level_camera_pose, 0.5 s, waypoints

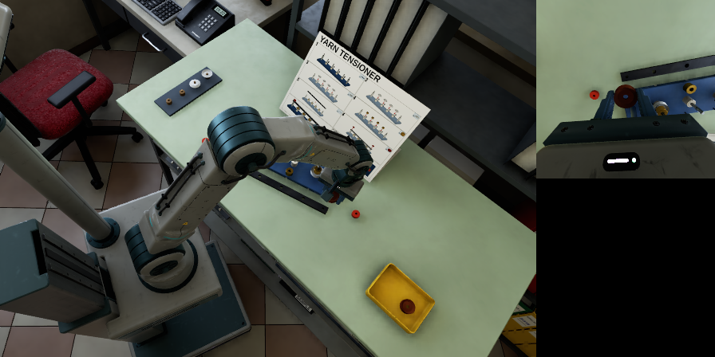R 261 942 429, -1 100 0, -83 0 56, 39. Base. Camera 1040, 7 89 45, 100 -7 0
R565735357499600500417500556039 B500500500

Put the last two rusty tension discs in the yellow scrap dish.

R592739317500600500424500565034
